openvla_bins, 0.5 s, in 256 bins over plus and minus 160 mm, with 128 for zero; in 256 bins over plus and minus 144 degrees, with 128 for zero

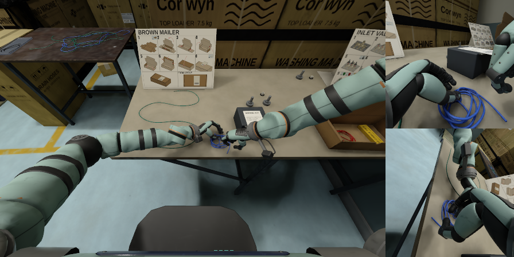R 152 71 557, 0 60 80, -91 -33 25, 6, tips 14 26 90, 15 53 91, 5 36 62. L 120 26 625, 78 49 38, -36 86 -37, 13, tips 13 -27 105, 17 -53 106, 3 -53 105. Base. Head 0 49. Camera 1415, 0 -60 -80

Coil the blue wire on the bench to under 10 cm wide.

126 148 156 128 128 128 25 128 127 128 128 129 128 128 128 128 128 128 129 128 128 128 52 128 128 128 128 128 128 128 128 128 128 128 128 128 128
